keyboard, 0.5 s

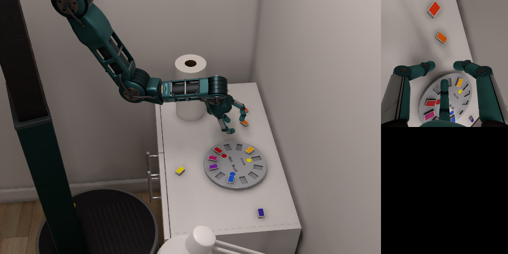R 154 1182 1270, 49 87 10, 61 -26 -75, 44, tips 0 -31 152, 26 15 152, -26 15 153. Base. Camera 1255, 0 69 73, 100 0 0

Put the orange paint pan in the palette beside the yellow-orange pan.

> d34 f19 w56 i1 q12 l3
